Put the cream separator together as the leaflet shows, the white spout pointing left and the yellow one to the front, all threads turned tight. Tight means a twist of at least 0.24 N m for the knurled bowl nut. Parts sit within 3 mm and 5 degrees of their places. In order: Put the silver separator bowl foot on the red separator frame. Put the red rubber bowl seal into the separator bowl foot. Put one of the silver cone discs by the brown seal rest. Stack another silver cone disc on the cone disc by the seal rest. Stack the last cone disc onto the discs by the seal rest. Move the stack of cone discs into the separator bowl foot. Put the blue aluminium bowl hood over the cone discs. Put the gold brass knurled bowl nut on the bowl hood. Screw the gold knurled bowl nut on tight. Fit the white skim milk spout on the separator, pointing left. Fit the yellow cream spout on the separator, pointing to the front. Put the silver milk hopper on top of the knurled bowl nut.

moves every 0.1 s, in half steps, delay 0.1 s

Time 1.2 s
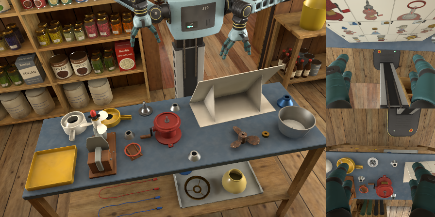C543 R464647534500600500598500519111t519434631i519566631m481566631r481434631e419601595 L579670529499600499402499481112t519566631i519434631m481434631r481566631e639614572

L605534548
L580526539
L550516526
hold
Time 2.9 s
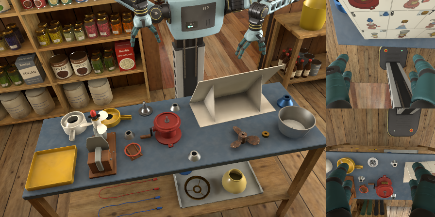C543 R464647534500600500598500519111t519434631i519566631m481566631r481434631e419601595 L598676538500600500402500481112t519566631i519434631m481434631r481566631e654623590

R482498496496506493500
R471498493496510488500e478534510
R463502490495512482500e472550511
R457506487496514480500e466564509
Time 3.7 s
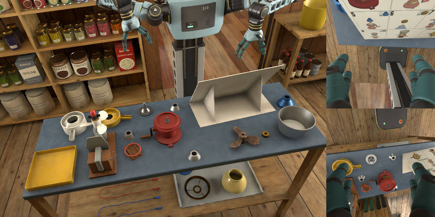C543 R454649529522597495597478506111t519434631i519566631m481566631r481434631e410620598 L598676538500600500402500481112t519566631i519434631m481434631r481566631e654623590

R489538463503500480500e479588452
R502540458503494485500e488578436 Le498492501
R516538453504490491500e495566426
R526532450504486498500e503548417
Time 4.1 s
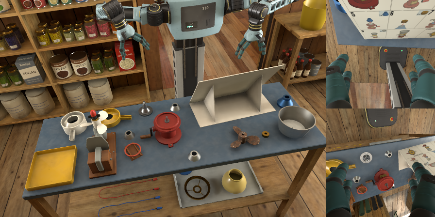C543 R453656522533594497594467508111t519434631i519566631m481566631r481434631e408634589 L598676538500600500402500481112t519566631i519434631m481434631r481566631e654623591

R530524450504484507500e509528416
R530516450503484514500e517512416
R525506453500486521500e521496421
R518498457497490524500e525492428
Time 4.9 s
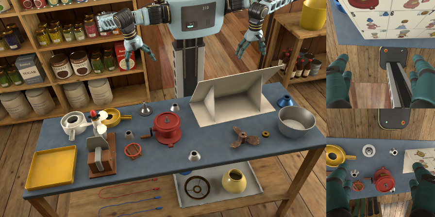C543 R458659507516599503597484520111t519434631i519566631m481566631r481434631e412635567 L598677538500600500402500481112t519566631i519434631m481434631r481566631e654622591

R486478482495502525500e516456483
R488484490496502518500
R493488495497502511500
R495494498
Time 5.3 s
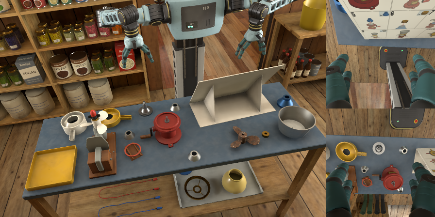C543 R456656504501600500598499519111t519434631i519566631m481566631r481434631e415627564 L598676538500600500402500481112t519566631i519434631m481434631r481566631e654622591

hold
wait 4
R502498504
R503498505
hold
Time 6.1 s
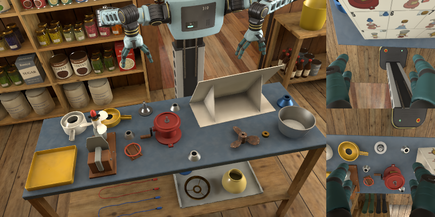C543 R455655504500600500598500519111t519434631i519566631m481566631r481434631e415626563 L598676538500600500402500481112t519566631i519434631m481434631r481566631e654622591

hold
hold
R499520503t500507500i500493500m500493500r500507500
R499546503t500512500i500488500m500488500r500512500
R499584503t500512500
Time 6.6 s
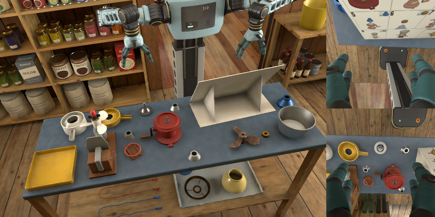C543 R455657504500600500598500519109t519438631i519563631m481563631r481437631e415628564 L598676538500600500402500481112t519566631i519434631m481434631r481566631e654622591

R500612504t500511500i500489500m500489500r500511500
R500632504t500511500i500489500m500489500r500511500
R499642503500500500500t500511500i500489500m500489500r500511500
R499648503t500511500i500489500m500489500r500511500
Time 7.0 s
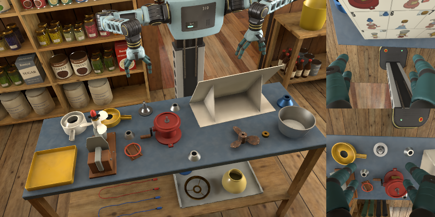C543 R455676504500600500598500519081t519452631i519549632m481549632r481451632e413634566 L598676538500600500402500481112t519566631i519434631m481434631r481566631e654622591

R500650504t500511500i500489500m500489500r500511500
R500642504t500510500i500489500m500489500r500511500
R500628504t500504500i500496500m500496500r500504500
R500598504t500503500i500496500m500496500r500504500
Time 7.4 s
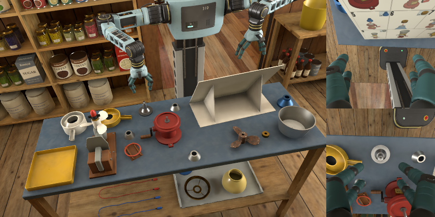C543 R455701504500600501598500519056t519465631i519537632m481537632r481463632e413638566 L598676538500600500402500481112t519566631i519434631m481434631r481566631e654622591

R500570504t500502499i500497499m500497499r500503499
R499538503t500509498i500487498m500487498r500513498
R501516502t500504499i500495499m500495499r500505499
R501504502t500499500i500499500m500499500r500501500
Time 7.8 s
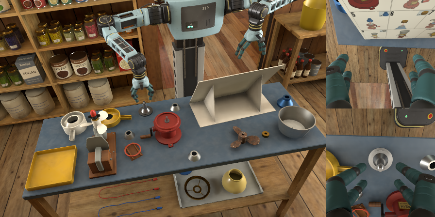C543 R455713504500600501598500519049t519468631i519533631m481533631r481467631e413639565 L598676538500600500402500481112t519566631i519434631m481434631r481566631e654622591

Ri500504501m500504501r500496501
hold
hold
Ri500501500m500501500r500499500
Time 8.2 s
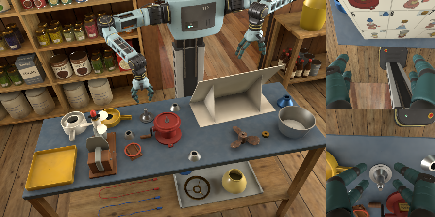C543 R455713504500600500598500519048t519468631i519532631m481532631r481468631e413639565 L598676538500600500402500481112t519566631i519434631m481434631r481566631e654622591

hold
hold
R505498479
R510498454
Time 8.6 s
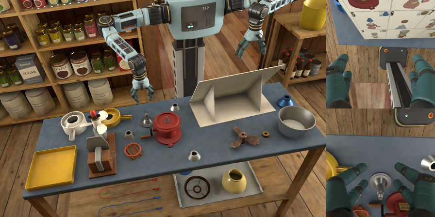C543 R455713503500600500598500519049t519467631i519533631m481533631r481467631e413639564 L598676538500600500402500481112t519566631i519434631m481434631r481566631e654622591

R518502418
R521510396
R521536403e566490411
R516564428
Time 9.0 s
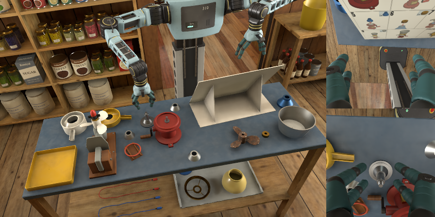C543 R458716488500600501598500519049t519467631i519533631m481533631r481467631e422636550 L598676538500600500402500481112t519566631i519434631m481434631r481566631e654622591

R509584461
R503586485
R501572497
R499552503
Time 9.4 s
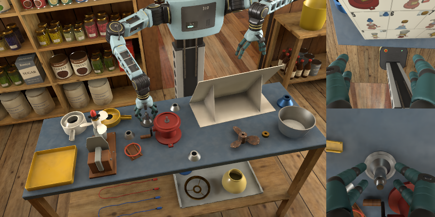C543 R459729482500600501598500519049t519467631i519533631m481533631r481467631e428640543 L598676538500600500402500481112t519566631i519434631m481434631r481566631e654622591

R499530503
hold
hold
hold
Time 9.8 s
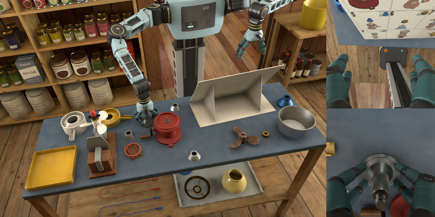C543 R459733482500600500598500519049t519467631i519533631m481533631r481467631e429641543 L598676538500600500402500481112t519566631i519434631m481434631r481566631e654622591

Rt500505501i500495500m500495500
hold
Rt500505500i500495500m500495500
Rt500506500i500495500m500501500
Rt500506500i500495500
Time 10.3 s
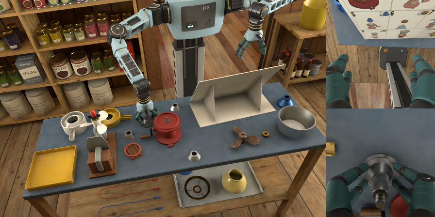C543 R459733483500600500598500519041t519472631i519529631m481530631r481467631e429641543 L598676538500600500402500481112t519566631i519434631m481434631r481566631e654622591

Ri500495500
Rt500500499i500494500
Rt500507498i500490497m500490498r500510498
Rt500519493i500473490m500472491r500527492
Rt500530488i500459479m500458481r500541482
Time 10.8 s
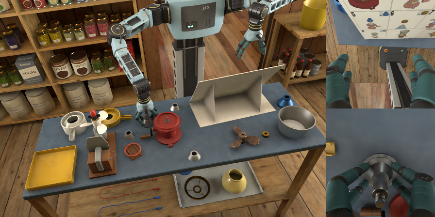C543 R459733483500600500598500519038t519472631i519527631m481527631r481472630e429641543 L598676538500600500402500481112t519566631i519434631m481434631r481566631e654622591

Rt500532486i500456476m500459479r500541480
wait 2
R501478502
R504452500
R513412491
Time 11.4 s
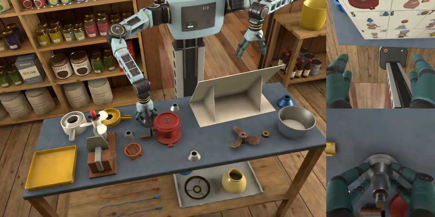C543 R459731482500600500598500519038t519472631i519527631m481527631r481472630e428640543 L598677537500600500402500481112t519566631i519434631m481434631r481566631e654622591

R525380482
R540360472
R552358461e532452476
R570374445
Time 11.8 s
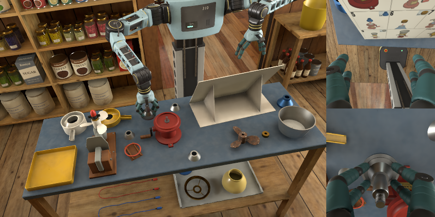C543 R463713479500600500598500519038t519472631i519527631m481527631r481472630e428636544 L598676538500600500402500481112t519566631i519434631m481434631r481566631e654622591

R585396430
R595434422
R596468424
R581492439498500501500
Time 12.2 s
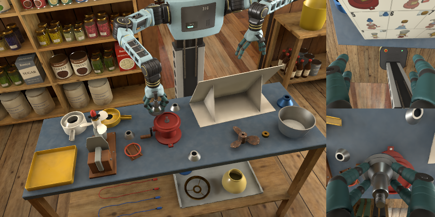C543 R477697467500600501598500519038t519472631i519527631m481527631r481472630e440630535 L598676538500600500402500481112t519566631i519434631m481434631r481566631e654622591

R559502457
R533502478
hold
hold
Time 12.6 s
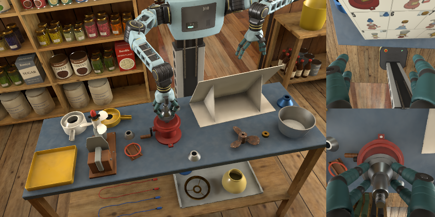C543 R487698459500600501598500519038t519472631i519527631m481527631r481472630e454632528 L598676538500600500402500481112t519566631i519434631m481434631r481566631e654622591

hold
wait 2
R499498503
R499504503
R499508503
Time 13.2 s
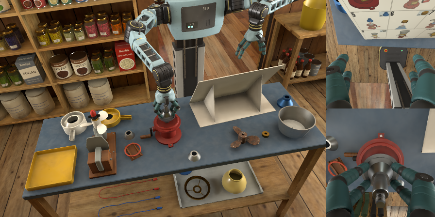C543 R487698459500600500598500519038t519472631i519527631m481527631r481472630e454632528 L598676538500600500402500481112t519566631i519434631m481434631r481566631e654622591

R499510503
R499510503
R499510503
R500510504
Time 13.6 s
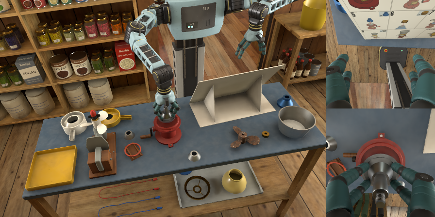C543 R486701458500600500598500519038t519472631i519527631m481527631r481472630e455633528 L598676538500600500402500481112t519566631i519434631m481434631r481566631e654622591

R499510503
R499496503
hold
hold
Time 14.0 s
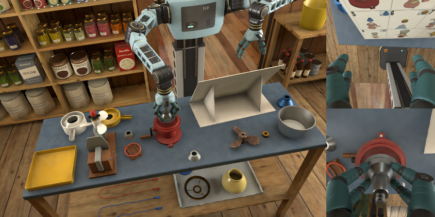C543 R486701459500600500598500519038t519472631i519527631m481527631r481472630e455633528 L598676538500600500402500481112t519566631i519434631m481434631r481566631e654622591

hold
hold
hold
hold
R499496503500492500500
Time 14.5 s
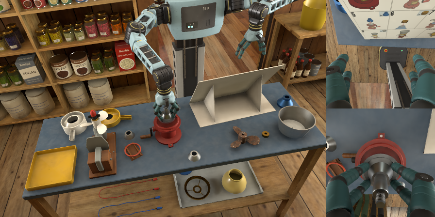C543 R486701459500600500598500519038t519472631i519527631m481527631r481472630e455633528 L598676538500600500402500481112t519566631i519434631m481434631r481566631e654622591

R499496503500482500500
R499494503500470500500
R499494503500460500500
R499494503500454500500
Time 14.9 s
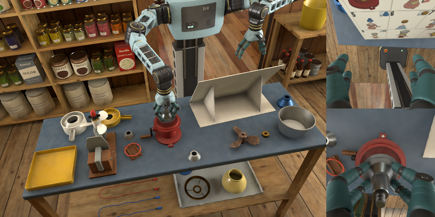C543 R486701459500600500594500533038t519473631i519527631m481527631r481472630e455633528 L598676538500600500402500481112t519566631i519434631m481434631r481566631e654622591

R499496503500454500500
R499498503500464500500
R499502503500478500500
R499506503
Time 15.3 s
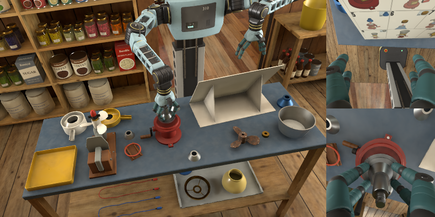C543 R486701459500600501585500552038t519473631i519527631m481527631r481472630e455634528 L598676538500600500402500481112t519566631i519434631m481434631r481566631e654622591

R499510503
R499510503
R499510503
R499510503
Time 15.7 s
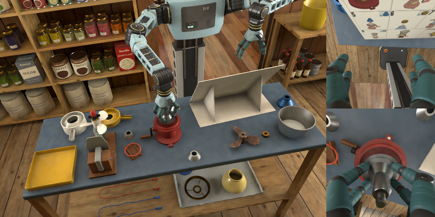C543 R486703459500600501584500554038t519473631i519527631m481527631r481472630e455635527 L598676538500600500402500481112t519566631i519434631m481434631r481566631e654622591

R499510503
R499508503
R499508503
R499508503
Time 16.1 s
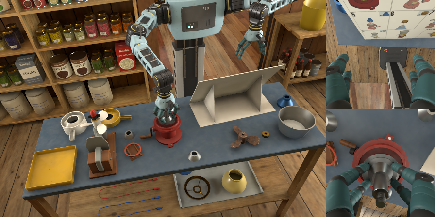C543 R486705459500600501584500554038t519473631i519527631m481527631r481472630e455636527 L598676538500600500402500481112t519566631i519434631m481434631r481566631e654622591

R499508503
R499506503
hold
hold
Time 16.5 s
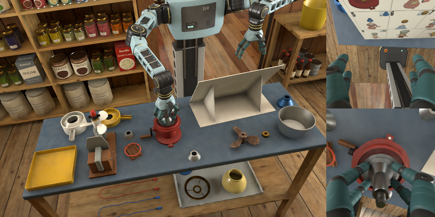C543 R486707459500600501584500554038t519473631i519527631m481527631r481472630e455637527 L598676538500600500402500481112t519566631i519434631m481434631r481566631e654622591

hold
R499496503
hold
hold
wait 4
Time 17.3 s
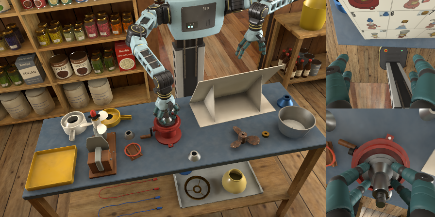C543 R486707459500600501584500554038t519473631i519527631m481527631r481472630e455637527 L598676538500600500402500481112t519566631i519434631m481434631r481566631e654622591

hold
R499498503 L499484503
R499502503t499527490i500461481m500464484r500535485 L499466503
Rt499512496i500480493m500482494r500518495 L499448503
R499500503t499498500i500500499m500501500r500499500 L500442504
R499486503t499494501i500506500m500506501r500495501 L501446502
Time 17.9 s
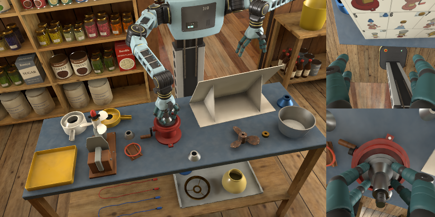C543 R486707459500600501584500554038t519473631i519527631m481527631r481472630e455637527 L598672538500600500402500481112t519566631i519434631m481434631r481566631e653621591

R499466503t499493501i500507500m500507501r500494501 L501458502
R499438503i500507500 L499474503
R500418504t500498500i500503500m500503500r500497500
R500412504r500499500
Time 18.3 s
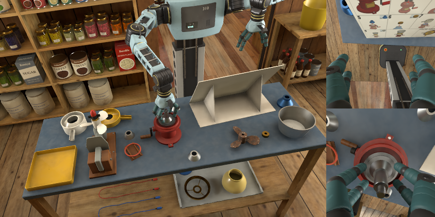C543 R486701459500600501584500554051t518466632i519533631m481533632r481467631e454633528 L598664538500600500402500481112t519566631i519434631m481434631r481566631e653619591

R499416503
R499434503500500500500t500501500
R499456503
R499476503
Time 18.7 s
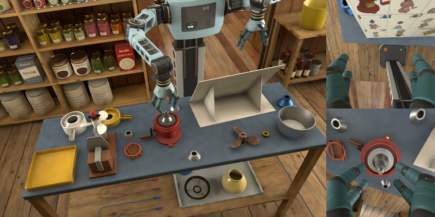C543 R486688459500600500584500554051t518466632i519534631m481534631r481467631e454629528 L598664538500600500402500481112t519566631i519434631m481434631r481566631e653619591

hold
hold
hold
hold
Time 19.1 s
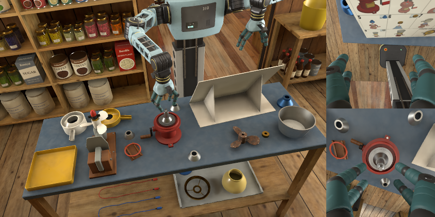C543 R486686459500600500584500554050t518467632i519534631m481534631r481467631e454628529 L598664538500600500402500481112t519566631i519434631m481434631r481566631e653619591

B502498500
B509491498
B519481497
B529471495
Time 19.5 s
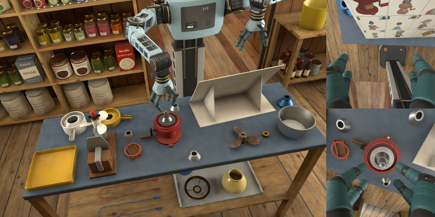C543 R484685456499600500584501554050t518467632i519534631m481534631r481467631e451628524 L596664535499600499402499482112t519566631i519434631m481434631r481566631e649619586

B536463494
B540458493
B543457493
B543457492
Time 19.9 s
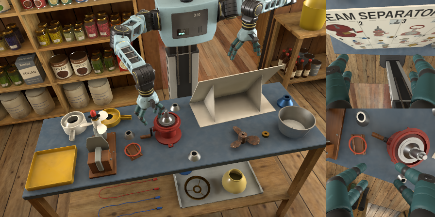C543 R467686438500600501585500553050t518467632i519534631m481534631r481467631e440628511 L581664514500600500401500483112t519566631i519434631m481434631r481566631e639618570

B539460493
B534465494
B527473495
B518482497
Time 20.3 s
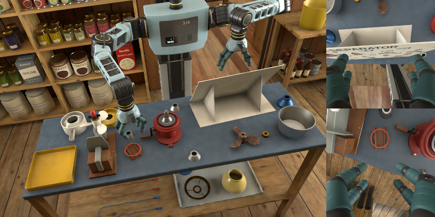C543 R451686420500600501586500551050t518467632i519534631m481534631r481467631e423628494 L566664495500600500401500485112t519566631i519434631m481434631r481566631e624619548

B508492499
hold
hold
hold
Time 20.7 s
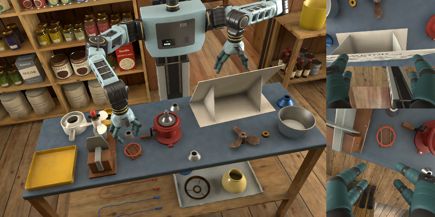C543 R448685417500600500586500551050t518467632i519534631m481534631r481467631e418628489 L563664492500600500401500486112t519566631i519434631m481434631r481566631e620619543

hold
hold
hold
hold
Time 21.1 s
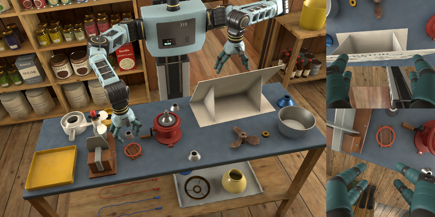C543 R448686417500600501586500551050t518467632i519534631m481534631r481467631e419628488 L563664491500600500401500486112t519566631i519434631m481434631r481566631e620619542

hold
R499516514500502500500t500489500i500510500m500510500r500490500
R495540521500506500500t500483500i500516500m500517500r500483500
R491572534500510500500
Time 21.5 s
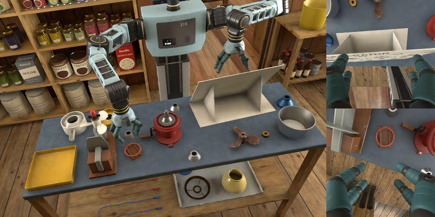C543 R448687418500600500587500550058t518462632i519537631m481537631r481463631e419628489 L564664492500600500401500486112t519566631i519434631m481434631r481566631e620619542

R488592545500512500500i500510500
R485610558499514498500t500497499
R486618562499516498500
R487616561499516498500
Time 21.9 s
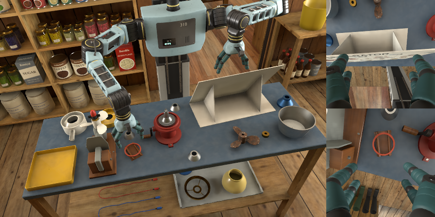C543 R446706427500600500591501542083t518450631i519549631m481550631r481450631e409634492 L563664491500600500401500486112t519566631i519434631m481434631r481566631e620619542

R488604554500514500500
R490580541500510500500
R494556531500508500500
R497532520
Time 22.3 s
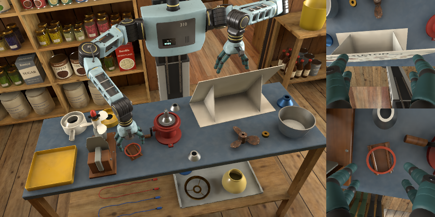C543 R444721434499600500593501536083t518450631i519550631m481550631r481450631e405639495 L563664491500600500401500486112t519566631i519434631m481434631r481566631e620619542

hold
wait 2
R501498502
hold
R501506502
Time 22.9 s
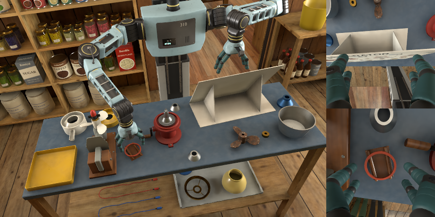C543 R444723435500600500594501535083t518450631i519550631m481550631r481450631e404640495 L563664491500600500401500486112t519566631i519434631m481434631r481566631e620619542

R500524500500496500500
R500540500
R500548500499496498500
R499546503
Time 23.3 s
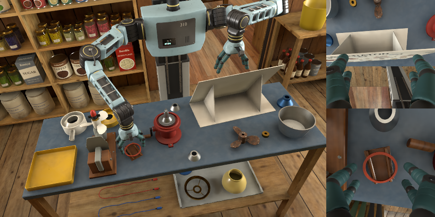C543 R444728435500600500593500536083t518450631i519550631m481550631r481450631e406641494 L563664492500600500401500486112t519566631i519434631m481434631r481566631e620619542

R499538503
R499526503
hold
hold
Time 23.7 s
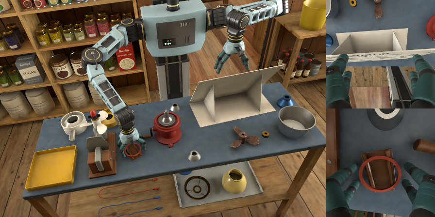C543 R444734435500600500593500537083t518450631i519550631m481550631r481450631e407645494 L563664491500600500401500486112t519566631i519434631m481434631r481566631e620619542

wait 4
R498498501
hold
hold
hold
Rt500502500i500498500m500498500r500502500
hold
Rt500502500
Rt500502500i500498500m500498500r500502500
Rt500502500i500498500m500498500r500502500
Rt500502500
Rt500502500i500498500m500498500r500502500
Rt500502500i500498500m500498500r500502500
